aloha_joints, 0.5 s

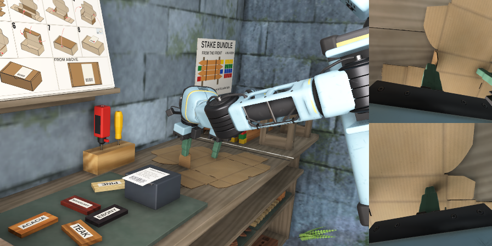R joints 83 20 -72 65 58 -77 39, 620 -149 16, 18 3 -98, 7 -100 -2, 0. L joints 88 5 -69 53 59 -78 38, 637 35 64, 18 -12 -98, -11 -99 10, 0. Torso joints 457. Base. Camera -93 1075 466, 57 -79 -23, -81 -59 6
[1.534, 0.089, -1.201, 0.930, 1.023, -1.369, 0.662, 0.00, 1.456, 0.349, -1.265, 1.128, 1.019, -1.345, 0.678, 0.00, 0.457, 0.000, 0.000, 0.000]

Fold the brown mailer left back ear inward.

[1.495, -0.038, -1.186, 0.760, 1.013, -1.260, 0.616, 0.00, 1.452, 0.345, -1.267, 1.119, 1.018, -1.337, 0.675, 0.00, 0.456, 0.000, 0.000, 0.000]
